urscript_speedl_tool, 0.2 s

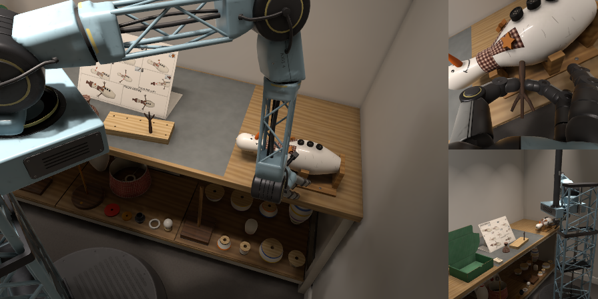R 285 882 781, 34 58 74, 75 30 -59, 4, tips 0 -17 157, 30 94 176, 0 11 159, -30 99 175. Base. Camera 961, 7 71 70, 100 -10 0

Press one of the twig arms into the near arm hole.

speedl(in_tool([-0.018, 0.002, -0.021, 0.00, 0.00, 0.00]), a=5)
rq_move(255)
set_thumb([0.000, 0.000, 0.000])
set_index([0.000, 0.000, 0.000])
set_middle([0.000, 0.000, 0.000])
set_ring([0.000, 0.000, 0.000])
set_base([0.000, 0.000, 0.00])
